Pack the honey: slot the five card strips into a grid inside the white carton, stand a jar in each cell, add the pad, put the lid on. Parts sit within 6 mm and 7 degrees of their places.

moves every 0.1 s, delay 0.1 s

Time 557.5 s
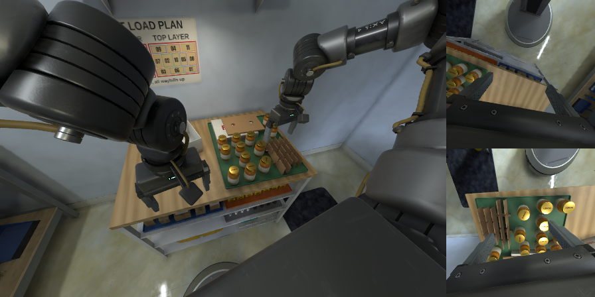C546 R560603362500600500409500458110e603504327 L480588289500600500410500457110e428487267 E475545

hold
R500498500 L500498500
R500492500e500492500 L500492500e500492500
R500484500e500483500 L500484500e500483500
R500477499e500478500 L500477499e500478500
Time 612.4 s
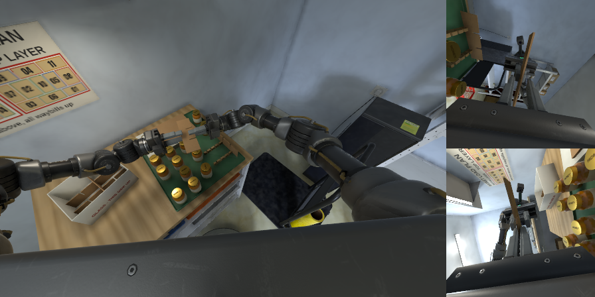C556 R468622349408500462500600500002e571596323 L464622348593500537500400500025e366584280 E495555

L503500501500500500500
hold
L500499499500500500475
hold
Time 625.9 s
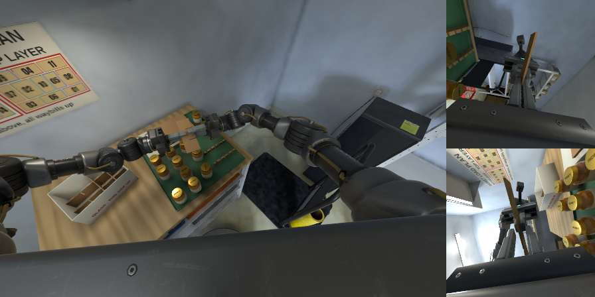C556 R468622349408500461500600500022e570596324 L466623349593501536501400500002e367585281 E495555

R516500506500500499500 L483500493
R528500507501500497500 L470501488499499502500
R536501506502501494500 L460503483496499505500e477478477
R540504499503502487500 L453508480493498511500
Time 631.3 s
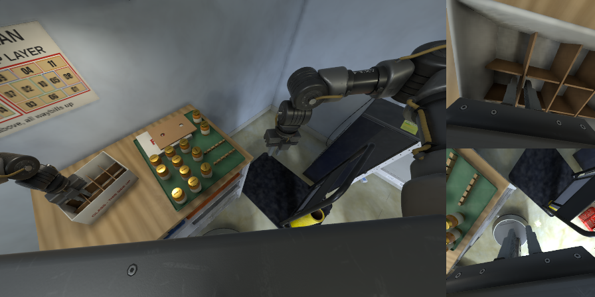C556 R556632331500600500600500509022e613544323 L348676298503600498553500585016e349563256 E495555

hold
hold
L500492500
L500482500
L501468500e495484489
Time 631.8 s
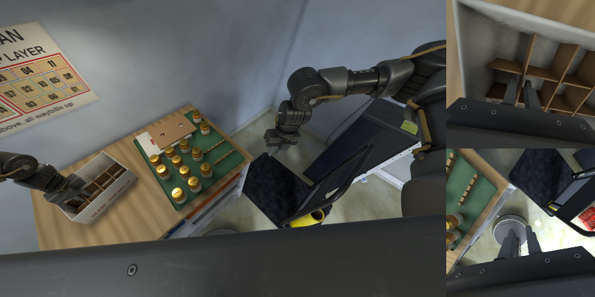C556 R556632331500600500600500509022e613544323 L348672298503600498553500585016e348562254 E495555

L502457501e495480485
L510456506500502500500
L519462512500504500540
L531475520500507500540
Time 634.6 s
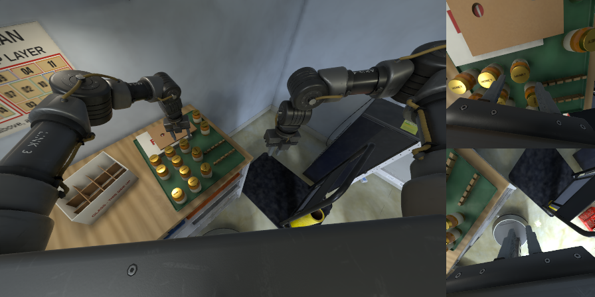C556 R556632331500600500600500509022e613544323 L451654369500600500597500523062e422558322 E495555

hold
hold
L500506500
L500512500
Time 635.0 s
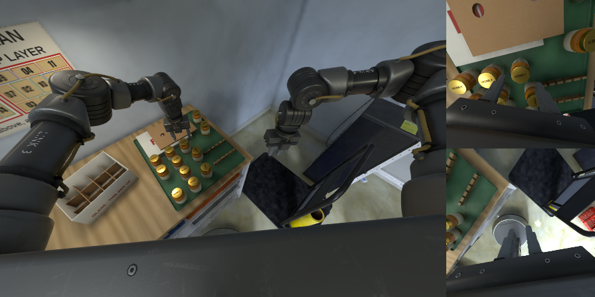C556 R556632331500600500600500509022e612544323 L451655369500600500597500523062e422559322 E495555

L499518500
L499521501
L500519501
L500513501
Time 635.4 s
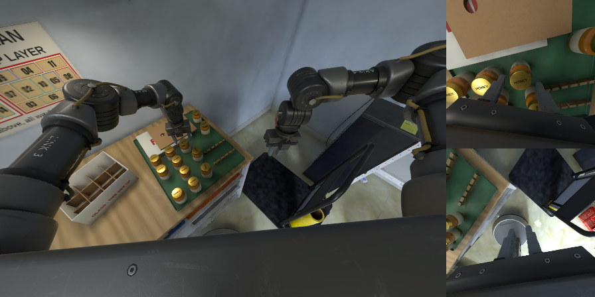C556 R556632331500600500600500509022e613544323 L451663369500600500597500523062e425565321 E495555

L499507500
hold
hold
L500499500500500500472
hold
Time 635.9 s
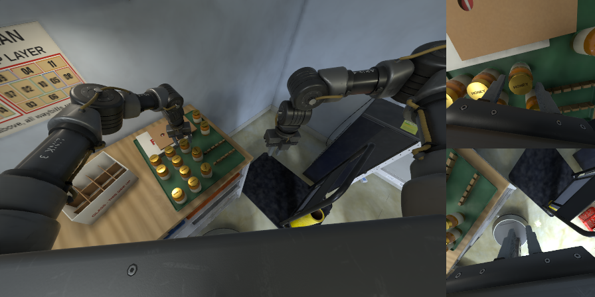C556 R556632331500600500600500509022e613544323 L451665369500600500597500523062e426566321 E495555

hold
hold
L500500500
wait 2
L500492500
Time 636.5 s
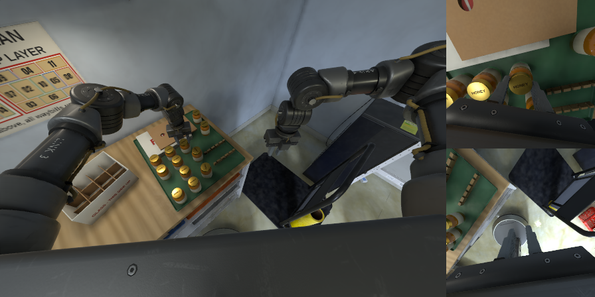C556 R556632331500600500600500509022e613544323 L451664369500600500597500523044e426566321 E495555

L500481500e494482500
L500466500
L499454499
L495449497
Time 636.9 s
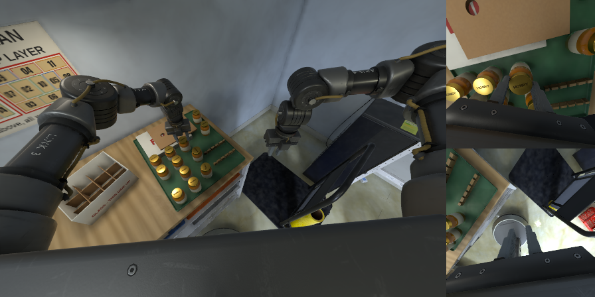C556 R556632331500600499600500509022e613544323 L451657369500600500597500523044e424560321 E495555

L487454495
L472464491
L459475488
L450488484
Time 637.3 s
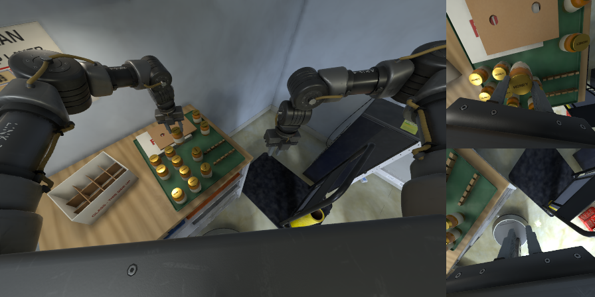C556 R556632331500600500600500509022e612544323 L445638368500600500597500523044e413547320 E495555

L447495483
L446498483
L448499484
L448499483e462495476
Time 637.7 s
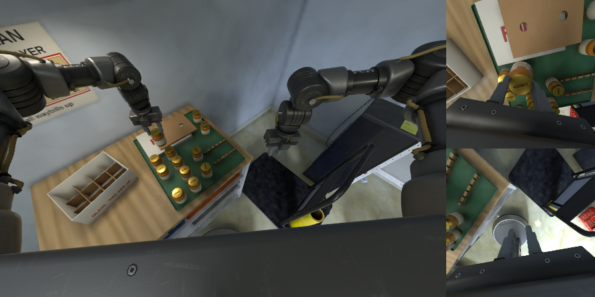C556 R556632331500600500600500509022e613544323 L423635361500600500597500523044e395543311 E495555

L447499483e466494476
L448499483
L447499483
L447499484
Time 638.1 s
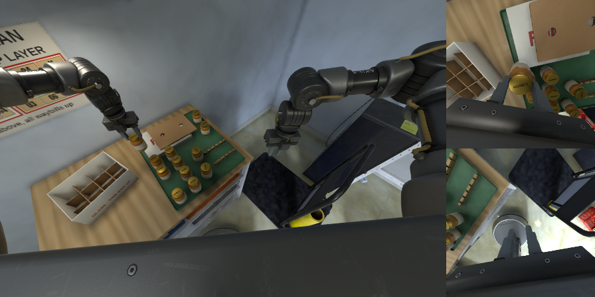C556 R556632331500600500600500509022e613544323 L397635353500600500597500523044e376542298 E495555

L447499484
L447499483
L449498483
L450498484
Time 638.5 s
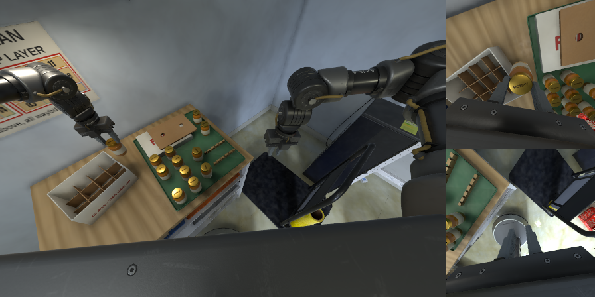C556 R556632331500600500600500509022e613544323 L377636347500600500597500523044e369542291 E495555

L456499486
L467499490
L477499493
L490498497
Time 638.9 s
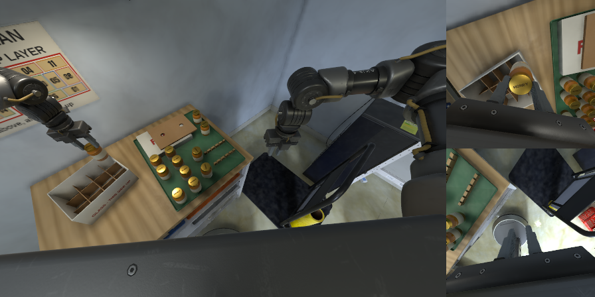C556 R556632331500600500600500509022e613544323 L358636340500600500597500523044e363543283 E495555

hold
hold
hold
L500499500
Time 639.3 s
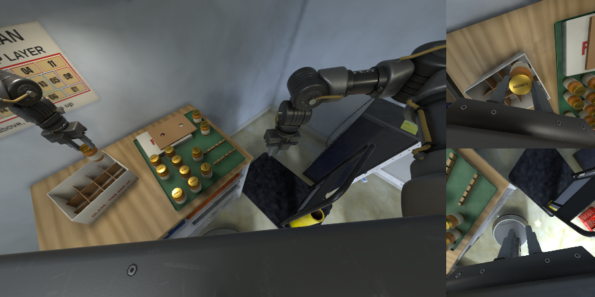C556 R556632331500600500600500509022e613544323 L356635340500600500597500523044e362543283 E495555

hold
L500500499
L501506499
L501513499
L500521500
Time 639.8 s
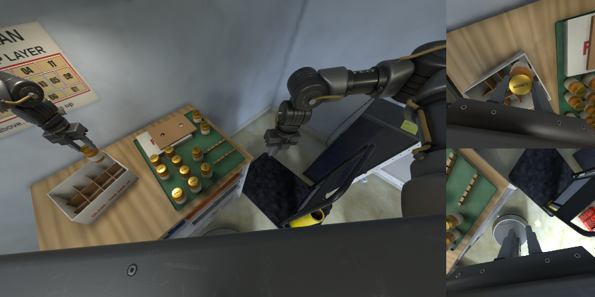C556 R556632331500600500600500509022e613544323 L356638340500600500597500523044e362544283 E495555

L500528499
L500529499
L500525500
L501523499
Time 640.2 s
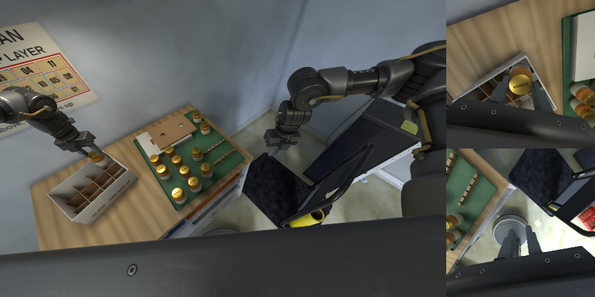C556 R556632331500600500600500509022e613544323 L356651339500600500597500523044e364552285 E495555

L502523497
L501524497
L500523499
L500518499
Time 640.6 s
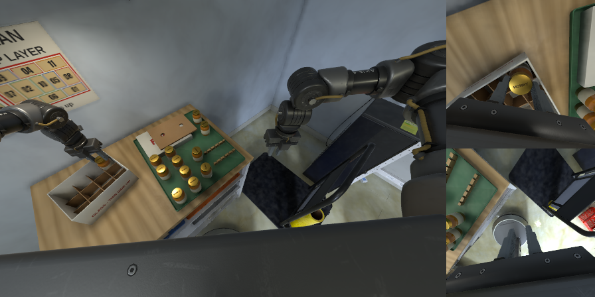C556 R556632331500600500600500509022e613544323 L356662339500600500597500523044e365559287 E495555

L501511500
L501504500
hold
hold
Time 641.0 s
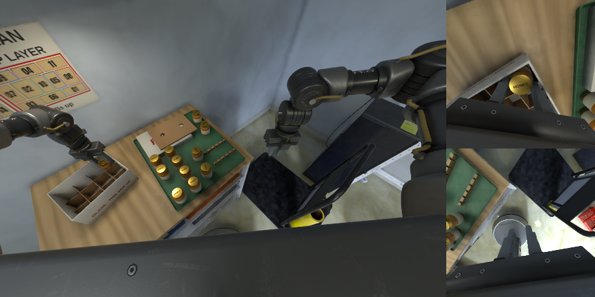C556 R556632331500600500600500509022e612544323 L356664339500600500597500523044e365561288 E495555

hold
L500499500
hold
hold
hold
